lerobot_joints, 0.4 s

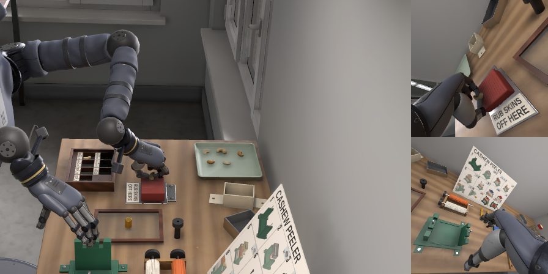R joints 63 70 -27 107 73 -96 25, 503 -403 215, 0 0 -100, 100 0 0, 96, tips 15 -12 123, 21 106 124, 4 106 125, -13 107 122, -28 104 102. L joints 105 15 -115 102 66 -94 98, 536 97 31, -8 36 -93, -95 -30 -3, 0, tips 18 -36 105, 19 -56 107, 6 -45 63, -10 -43 56, -22 -42 51. Torso joints 554. Base. Camera 988 -1451 1121, -17 85 -51, 97 23 6
{"right_j1.pos": 63.2, "right_j2.pos": 70.2, "right_j3.pos": -26.7, "right_j4.pos": 107.3, "right_j5.pos": 73.2, "right_j6.pos": -96.2, "right_j7.pos": 25.2, "right_grip.pos": 100, "right_thumb_x.pos": 15.0, "right_thumb_y.pos": -12.0, "right_thumb_z.pos": 123.1, "right_index_x.pos": 21.1, "right_index_y.pos": 105.6, "right_index_z.pos": 124.2, "right_middle_x.pos": 4.0, "right_middle_y.pos": 106.3, "right_middle_z.pos": 125.3, "right_ring_x.pos": -12.5, "right_ring_y.pos": 106.7, "right_ring_z.pos": 121.6, "right_little_x.pos": -28.1, "right_little_y.pos": 104.4, "right_little_z.pos": 102.2, "left_j1.pos": 105.0, "left_j2.pos": 14.8, "left_j3.pos": -114.5, "left_j4.pos": 101.5, "left_j5.pos": 65.9, "left_j6.pos": -94.3, "left_j7.pos": 97.7, "left_grip.pos": 0, "left_thumb_x.pos": 17.7, "left_thumb_y.pos": -35.7, "left_thumb_z.pos": 105.3, "left_index_x.pos": 18.7, "left_index_y.pos": -56.2, "left_index_z.pos": 107.0, "left_middle_x.pos": 6.4, "left_middle_y.pos": -44.9, "left_middle_z.pos": 62.5, "left_ring_x.pos": -10.1, "left_ring_y.pos": -43.2, "left_ring_z.pos": 55.7, "left_little_x.pos": -21.9, "left_little_y.pos": -41.6, "left_little_z.pos": 50.9, "t1.pos": 553.7, "forward.pos": 0.0, "left.pos": 0.0, "turn_left.pos": 0.0}

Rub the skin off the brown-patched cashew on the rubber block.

{"right_j1.pos": 63.1, "right_j2.pos": 70.3, "right_j3.pos": -26.6, "right_j4.pos": 107.3, "right_j5.pos": 73.3, "right_j6.pos": -96.1, "right_j7.pos": 25.1, "right_grip.pos": 100, "right_thumb_x.pos": 14.9, "right_thumb_y.pos": -12.0, "right_thumb_z.pos": 123.1, "right_index_x.pos": 21.1, "right_index_y.pos": 105.6, "right_index_z.pos": 124.3, "right_middle_x.pos": 3.9, "right_middle_y.pos": 106.3, "right_middle_z.pos": 125.3, "right_ring_x.pos": -12.6, "right_ring_y.pos": 106.7, "right_ring_z.pos": 121.6, "right_little_x.pos": -28.1, "right_little_y.pos": 104.3, "right_little_z.pos": 102.2, "left_j1.pos": 104.9, "left_j2.pos": 13.6, "left_j3.pos": -114.3, "left_j4.pos": 103.1, "left_j5.pos": 66.7, "left_j6.pos": -96.3, "left_j7.pos": 98.9, "left_grip.pos": 0, "left_thumb_x.pos": 18.6, "left_thumb_y.pos": -40.4, "left_thumb_z.pos": 103.7, "left_index_x.pos": 19.6, "left_index_y.pos": -50.7, "left_index_z.pos": 104.5, "left_middle_x.pos": 6.4, "left_middle_y.pos": -44.9, "left_middle_z.pos": 62.5, "left_ring_x.pos": -10.3, "left_ring_y.pos": -43.5, "left_ring_z.pos": 55.4, "left_little_x.pos": -21.2, "left_little_y.pos": -40.7, "left_little_z.pos": 51.7, "t1.pos": 553.5, "forward.pos": -0.1, "left.pos": 0.0, "turn_left.pos": 0.0}
